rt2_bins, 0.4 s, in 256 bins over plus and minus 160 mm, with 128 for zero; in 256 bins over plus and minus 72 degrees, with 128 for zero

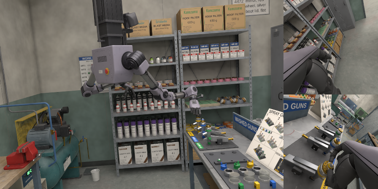R 516 -346 140, 2 1 -100, -67 -75 -2, 7, tips 15 31 108, 22 61 110, 5 45 63, -12 43 56, -28 40 51. L 400 362 282, 0 0 -100, -100 0 0, 96, tips 15 12 123, 26 -105 124, 5 -106 125, -16 -106 122, -40 -102 103. Base. Camera -949 -1427 583, 64 76 -13, 76 -65 -8

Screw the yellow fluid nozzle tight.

0 128 127 128 128 128 141 231 126 119 131 129 138 133 128 128 128 128 128 128 128 128 128 128 128 128 128 128 128 0 128 128 128 128 128 128 128 128 128 128 128 128 128 128 128 128 128 128
